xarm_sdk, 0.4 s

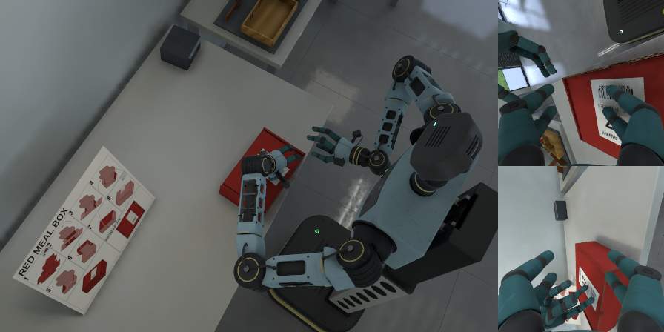R 343 -131 140, 91 8 -41, -41 -3 -91, 75, tips 19 -46 131, 19 46 131, -19 45 131, -19 -45 131. L 387 -15 122, -20 -63 -75, 24 71 -66, 72, tips 18 43 131, 19 -46 131, -19 -46 131, -19 42 131. Base. Camera 258 648 1594, 13 -36 -92, -81 -58 11
right.set_servo_cartesian([342.8, -131.2, 140.0, -114.2, 0.2, -85.3])
right.set_gripper_position(570)
right.move_thumb(18.5, -45.6, 131.0)
right.move_index(18.6, 45.5, 131.4)
right.move_middle(-18.6, 45.3, 131.2)
right.move_ring(-18.6, -45.4, 131.2)
left.set_servo_cartesian([386.7, -15.3, 121.9, -138.8, 0.4, 161.6])
left.set_gripper_position(549)
left.move_thumb(18.4, 42.9, 130.6)
left.move_index(18.6, -45.5, 131.1)
left.move_middle(-18.6, -45.6, 131.3)
left.move_ring(-18.6, 41.7, 130.8)
base.move(0.0, 0.0, 0.0)

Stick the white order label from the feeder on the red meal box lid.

right.set_servo_cartesian([343.4, -131.8, 139.8, -114.2, 0.2, -85.3])
right.set_gripper_position(575)
right.move_index(18.6, 45.9, 131.4)
right.move_middle(-18.6, 46.2, 131.1)
right.move_ring(-18.6, -46.0, 131.2)
left.set_servo_cartesian([385.6, -14.8, 140.1, -138.2, 0.0, 161.6])
left.set_gripper_position(595)
left.move_thumb(18.3, 48.9, 131.7)
left.move_index(18.6, -45.9, 131.1)
left.move_middle(-18.6, -46.0, 131.2)
left.move_ring(-18.6, 49.8, 131.8)
base.move(0.0, -0.1, 0.0)
